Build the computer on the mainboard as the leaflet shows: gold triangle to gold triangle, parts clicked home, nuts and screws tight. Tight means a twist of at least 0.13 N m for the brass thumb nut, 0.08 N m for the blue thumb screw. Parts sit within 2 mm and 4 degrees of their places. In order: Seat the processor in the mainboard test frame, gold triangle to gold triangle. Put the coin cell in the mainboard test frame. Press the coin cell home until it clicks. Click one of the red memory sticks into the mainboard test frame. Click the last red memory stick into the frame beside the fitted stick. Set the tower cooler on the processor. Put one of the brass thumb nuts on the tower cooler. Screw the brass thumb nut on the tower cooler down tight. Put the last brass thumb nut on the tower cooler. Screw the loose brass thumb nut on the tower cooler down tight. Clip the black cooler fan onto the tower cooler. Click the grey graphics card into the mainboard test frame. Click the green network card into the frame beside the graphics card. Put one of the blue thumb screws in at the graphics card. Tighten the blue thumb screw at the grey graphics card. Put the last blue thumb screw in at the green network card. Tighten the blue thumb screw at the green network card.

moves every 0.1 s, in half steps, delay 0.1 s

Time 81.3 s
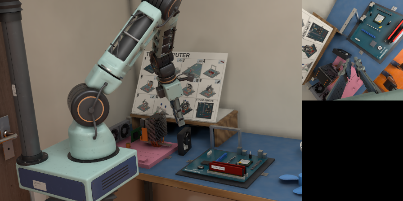C516 R520643685517595525521522405012e507523596

R567520408491542518500
R567524408491544518500e529520450
R566526410489546517500
R566528412488546516500
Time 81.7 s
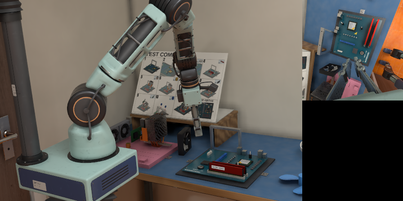C516 R535647665510598515487516402012e513527584

R556532423487546514500
R548532434488542512500
R539532448488534510500
R533534456490528506500
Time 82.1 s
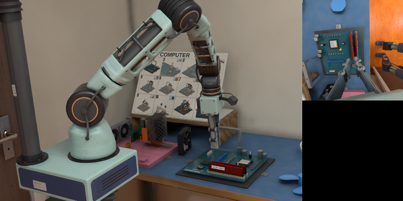C516 R547654649502600504454505411012e518532581

R524532469493518501500
R514526480496508500500
R506514492
R503504499500500500500
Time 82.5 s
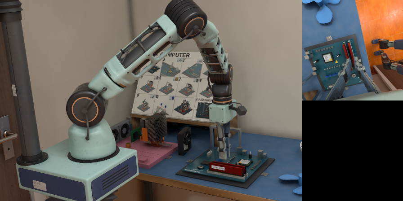C516 R551660642500600500444500417012e520535582

R500500500
R500500500
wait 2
R497508501
R496518500501500498500
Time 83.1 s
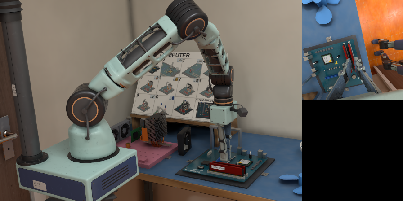C516 R551661642500600500444500417012e521535582

R496522498
R499520497
R502518501
R502516501
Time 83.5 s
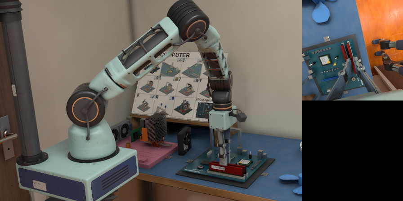C516 R551666642501600500444501417012e522537583

R500512500
R500510500
R500506500
R500504500
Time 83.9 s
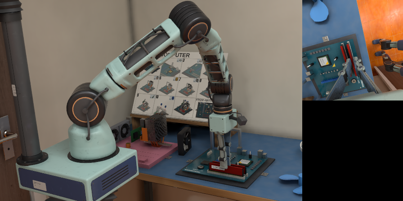C516 R551668642501600500444501417012e523539584

hold
hold
R500500500500500500487
hold
hold
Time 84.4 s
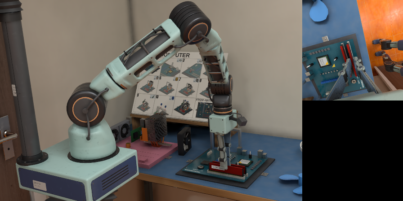C516 R551668642501600500444501417010e523539584

hold
hold
hold
hold
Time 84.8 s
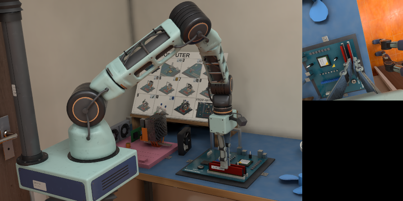C516 R551668642501600500444501417005e523539584

hold
R500502500
R499504502
R499508502
R500512500
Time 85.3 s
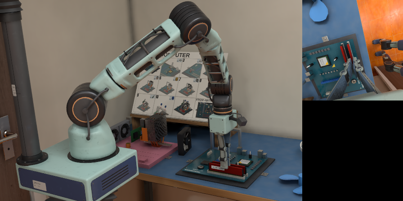C516 R551668642501600500444501417005e523539584

R500518500
R498522499
R498526499
R498528499
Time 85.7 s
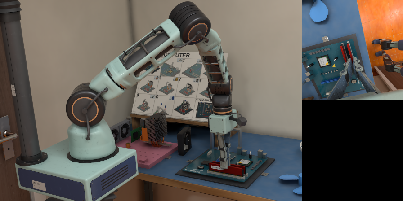C516 R551669642501600500444501417005e523539584

R499528497
R499526497
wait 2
R499520497e509514495
R498514499
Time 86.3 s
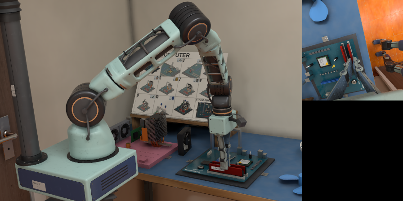C516 R551669642501600500444501417005e523539584

R500506500
R500502500
R500498500
R500496500
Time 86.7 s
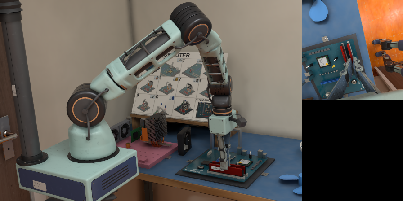C516 R551669642501600500444501417005e523539584

hold
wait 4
R499492497
hold
hold
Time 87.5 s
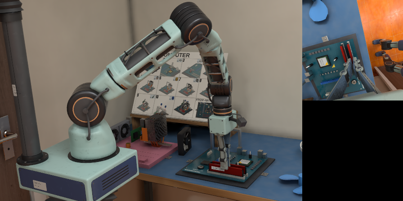C516 R551669642501600500444501417005e523539584

R500494500499500502510
R500494500499500502506
R498494499
R497496496
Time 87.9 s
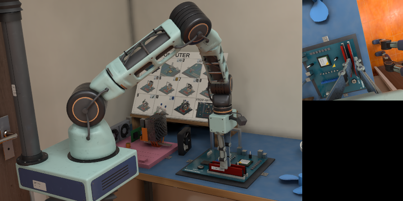C516 R551668642501600500444500417012e523539584

R497490496
R498484499
R500482500
R500484500
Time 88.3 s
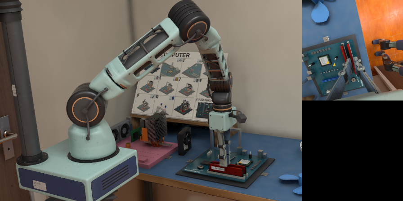C516 R551665642500600500444500417012e522537583

R500488500
hold
R500498500
hold
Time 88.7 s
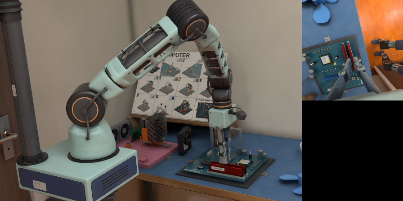C516 R551663642500600500444500417012e521536582

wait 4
R500504500
hold
hold
hold
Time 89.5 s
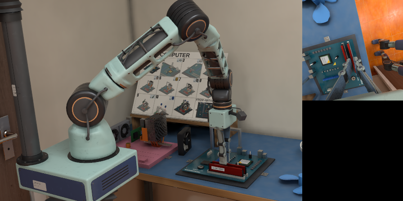C516 R551664642500600500444500417012e521536582

R493484510503494499500
R484468523504486497540
R473460538508476493540
R464460551512464490540
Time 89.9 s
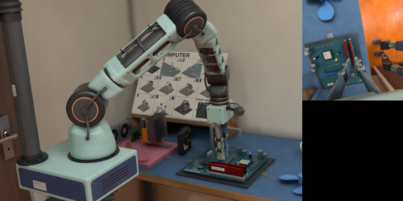C516 R547658647503600504453504412022e518532582

R453458564511454487540
R443458579512450486529
R436464589512450484500e477478524
R436468589511454483500e480482532
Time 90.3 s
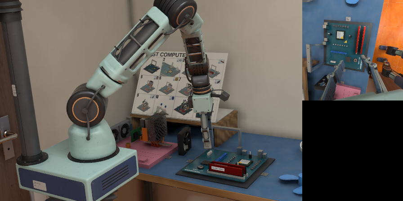C516 R535649663511598515489516402063e512526586

R435472591509456482500
R432476594508458484500
R433478592508460484500
R435480593507460481500
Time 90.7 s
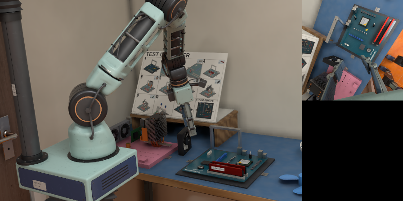C516 R521644684517595525523521405063e507523597

R432482594506460478500
R434484594507460477500e475504561
R434486594506456474500
R436490589504456473500
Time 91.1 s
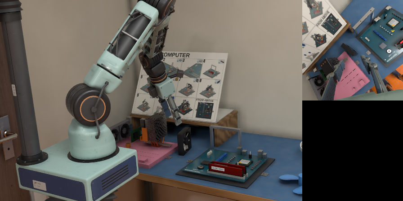C516 R506640704524590535555517418063e501523611

R442494578504460473500
R450496567504462473500
R462496555503468477500
R470498543501476480500
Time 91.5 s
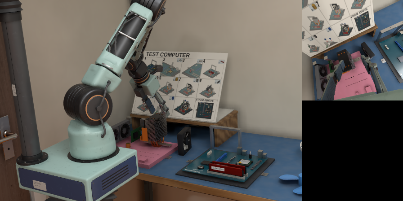C516 R495639720530584545578505438063e494526622

R477502533502484487500
R481504524501492494500
R491502513501496498500
hold
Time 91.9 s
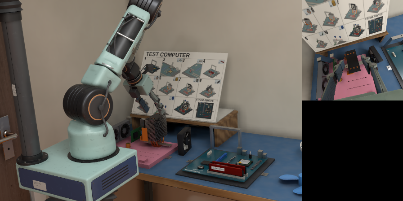C516 R491640725532582547583500445063e492528627

hold
hold
hold
R501516503e509514509
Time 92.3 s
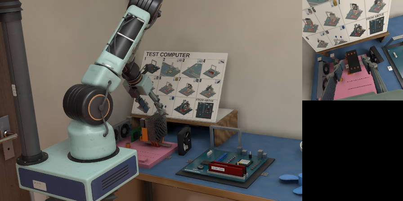C516 R491639725532582548583500445063e492528627

R505532504501500498500
R505540507
R505536507
R504530506
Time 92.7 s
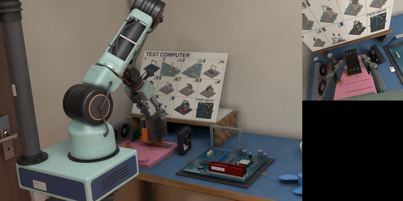C516 R492647727532582548583500445063e494533631

R504526506
R503522504
R501518503
R501510503
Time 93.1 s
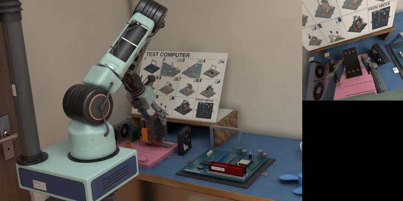C516 R492652728532582548583500445063e495536634

hold
hold
R500498500500500500472
hold
R500500500
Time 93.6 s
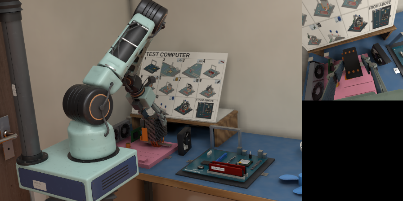C516 R493652728532582548583500445056e495537634

hold
hold
hold
hold
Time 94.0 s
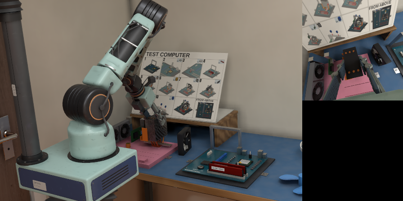C516 R492652728532582548583500445045e495537634

hold
hold
hold
R501486498
R504466497
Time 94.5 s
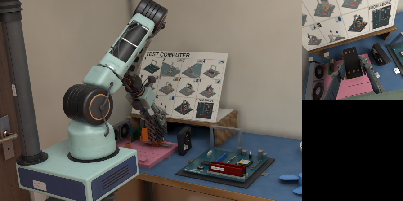C516 R493652727532582548583500445045e495536633

R509436495500492500500
R515418487500484500500
R527420477501474498500e512452426
R536436473501468498500e522462419
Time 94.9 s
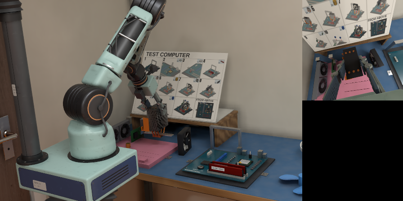C516 R496637725526582551589499455045e496526622

R546452465500464500500
R553462459500464500500
R559474453502464501500
R564482451502464501500
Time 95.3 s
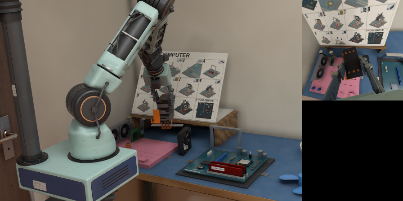C516 R507629716511582556598500480045e505524603

R573486447501464498500
R575490443501464498500
R576498439502464501500
R582502438502464501500
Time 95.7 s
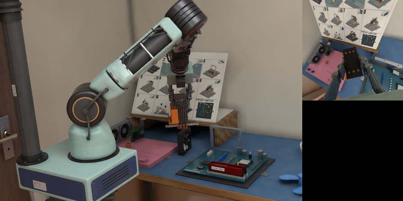C516 R523627704496582557600500507045e525542581

R582508438503464499500
R579512439501464498500
R579514439500464500500
R577516438500464500500
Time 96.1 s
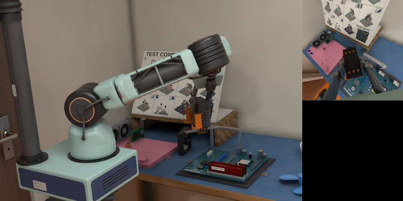C516 R541629690480582554594500534045e534563567

R574520440500464500500
R570522443501464498500
R568524448499464497500
R561522452498464499500
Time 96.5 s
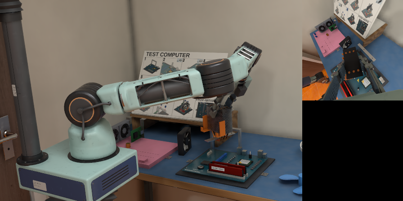C516 R557634677466582547581500558045e537576568

R554522458498464499500
R548524461499464497500
R544526466499468497500
R540528468498472499500
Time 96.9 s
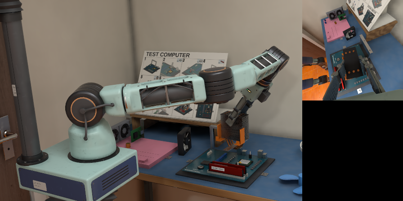C516 R568639668455581537563500578045e538583579

R530528475498482499500
R519522485498492499500
R508512493498496499500
hold
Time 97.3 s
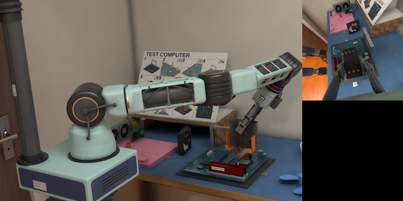C516 R573644664452582532556500583045e538586587

R500498500
hold
hold
hold
R499502502
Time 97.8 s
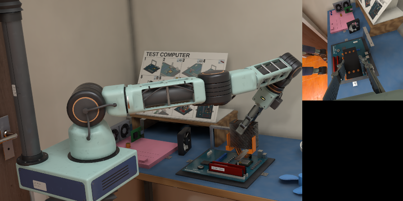C516 R573644664452582532556500583045e538586587

R499506502503500499500
R499510502
R498510499
R498510499
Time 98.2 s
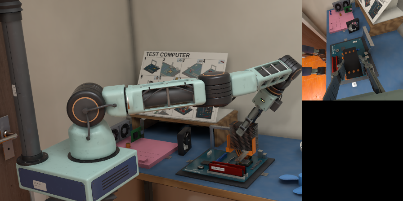C516 R572647665452582533556499583045e538587586

R501508498
R501508498
R500508500
R500506500
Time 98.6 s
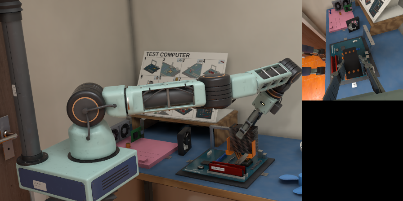C516 R572649664452582533555499583045e538588586

R500506500
R500504500
R500504500
hold
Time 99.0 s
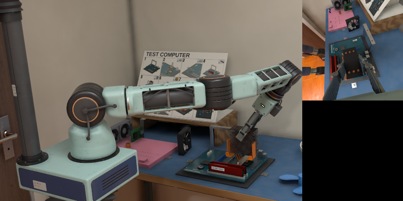C516 R572650665452582533556499583045e538589586

R500502500
hold
hold
R500500500
R500500500500500500514
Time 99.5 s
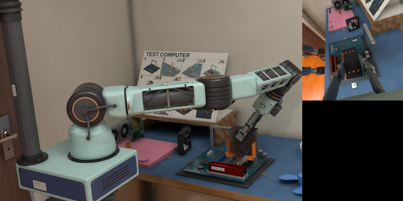C516 R572651665452582532555500583045e538589587

hold
hold
hold
R500498500
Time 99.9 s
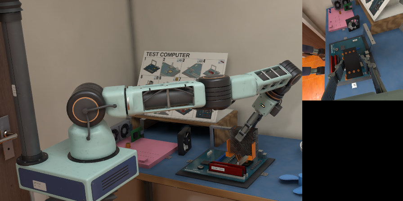C516 R572651665452582532555500583059e538589587

R504486497
R507472495
R509462495
R510458494
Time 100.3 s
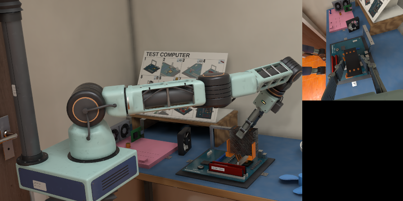C516 R574645664452582532556500583059e538586587

R507464495
R504476495
R503488499
hold
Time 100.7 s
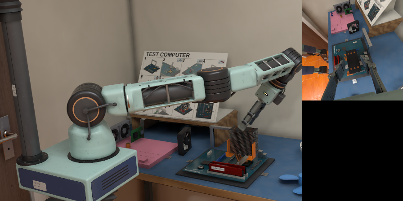C516 R575640663452582532556500583059e537584589

hold
hold
R482494509500498496500
R462488524500494491475
R437484538501486485500
